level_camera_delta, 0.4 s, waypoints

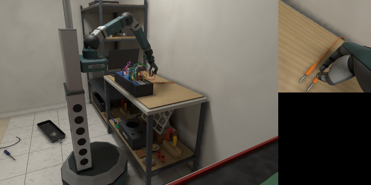R 118 459 1715, -32 95 4, 90 29 32, 0, tips 15 37 124, 16 57 125, 6 44 74. Base. Camera 1339, 0 35 94, 100 0 0

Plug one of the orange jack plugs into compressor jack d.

R495566501500500500501t500500500i500500500m500500500 B500500500
